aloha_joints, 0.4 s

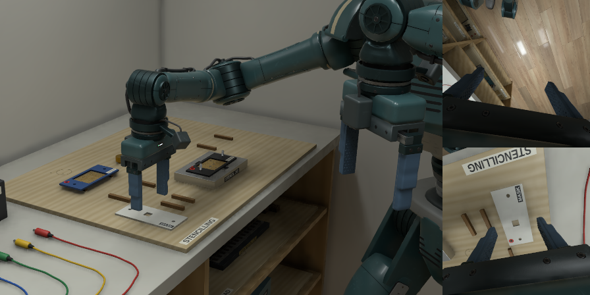R joints 58 37 -56 90 64 -102 94, 505 -219 56, 0 -1 -100, 78 62 -1, 72. L joints 117 63 -96 126 -69 97 -116, 342 238 245, 0 0 -100, 0 100 0, 110. Torso joints 411. Base. Camera 819 887 567, -36 -87 -34, -93 37 2
[2.048, 1.095, -1.678, 2.192, -1.208, 1.701, -2.031, 1.00, 1.020, 0.649, -0.985, 1.562, 1.124, -1.782, 1.634, 0.66, 0.411, 0.000, 0.000, 0.000]

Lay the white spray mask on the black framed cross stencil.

[2.048, 1.095, -1.679, 2.192, -1.208, 1.701, -2.031, 1.00, 1.011, 0.652, -0.987, 1.565, 1.118, -1.767, 1.630, 0.65, 0.411, 0.000, 0.000, 0.000]
